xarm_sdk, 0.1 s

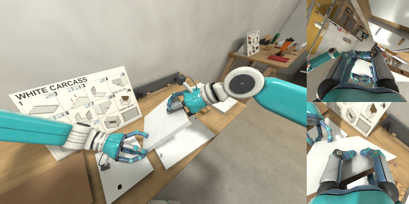R 431 -57 203, 26 65 -71, 62 -68 -39, 18, tips 0 -15 121, 17 0 122, 0 17 123, -17 0 123. L 300 42 121, -10 -95 -30, 21 27 -94, 2, tips 0 6 119, 4 0 122, 0 -10 124, -54 0 123. Base. Head 2 42. Camera 160 3 481, 74 3 -67, 3 -100 0
right.set_servo_cartesian([431.2, -57.0, 203.1, -151.0, -35.5, 24.7])
right.set_gripper_position(122)
right.move_thumb(0.0, -14.9, 121.3)
right.move_index(16.5, 0.0, 122.3)
right.move_middle(0.0, 16.5, 122.7)
right.move_ring(-16.9, 0.0, 122.6)
left.set_servo_cartesian([299.7, 42.0, 121.4, -107.6, 9.7, 171.0])
left.set_gripper_position(14)
left.move_thumb(0.0, 5.8, 118.7)
left.move_index(3.9, 0.0, 121.9)
left.move_middle(0.0, -9.7, 123.7)
left.move_ring(-54.0, 0.0, 122.6)
base.move(0.0, 0.0, 0.0)
head.move(2.0, 42.0)

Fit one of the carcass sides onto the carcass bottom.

right.set_servo_cartesian([430.7, -56.8, 204.6, -150.4, -35.5, 24.3])
right.set_gripper_position(24)
right.move_thumb(0.0, 19.5, 89.8)
right.move_index(-27.3, 0.0, 69.5)
right.move_middle(0.0, -29.4, 66.8)
right.move_ring(28.2, 0.0, 68.7)
left.set_servo_cartesian([299.8, 42.3, 121.2, -107.5, 9.7, 171.2])
left.set_gripper_position(77)
left.move_thumb(0.0, 13.7, 119.8)
left.move_index(10.9, 0.0, 121.9)
left.move_middle(0.0, -14.7, 122.7)
left.move_ring(-58.0, 0.0, 122.6)
